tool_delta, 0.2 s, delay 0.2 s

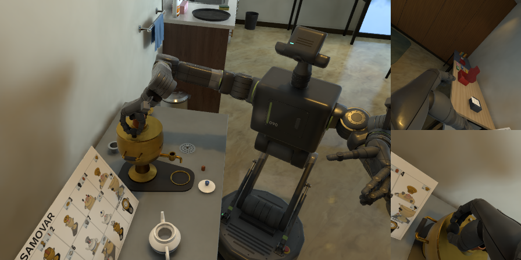R -184 634 831, 0 100 0, -97 0 24, 20, tips 16 29 124, 24 64 126, 6 65 125, -10 43 56, -22 42 51. L 377 457 471, -93 24 -26, -27 1 96, 96, tips 15 12 123, 21 -106 124, 4 -106 125, -13 -107 122, -28 -104 102. Base. Camera 921, 4 60 80, 100 -6 0

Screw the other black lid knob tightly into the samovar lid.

R499498500500499554487t501500500i500501500m499500500r500499500l500500500 L500500500 B500500500
